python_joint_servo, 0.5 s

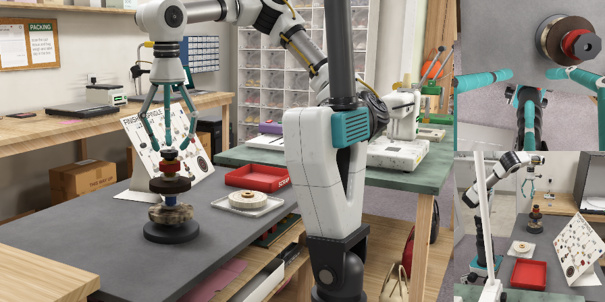R joints 140 8 -105 93 -47 83 -1, 390 126 268, 0 -1 -100, -22 -98 1, 53, tips 0 -34 199, 28 17 198, -28 16 198. Torso joints 257. Base. Camera -404 931 519, 60 -77 -23, -79 -61 0
arm.servo_j([2.452, 0.145, -1.833, 1.623, -0.825, 1.449, -0.026])
arm.gripper.move(0.053)
arm.move_thumb(0.000, -0.034, 0.199)
arm.move_index(0.028, 0.017, 0.198)
arm.move_middle(-0.028, 0.016, 0.198)
torso.move(0.257)
base.move(0.000, 0.000, 0.000)

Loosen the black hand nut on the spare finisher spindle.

arm.servo_j([2.603, 0.195, -2.121, 1.623, -0.678, 1.343, 0.879])
arm.gripper.move(0.058)
arm.move_thumb(0.000, -0.036, 0.200)
arm.move_index(0.031, 0.018, 0.199)
arm.move_middle(-0.031, 0.017, 0.199)
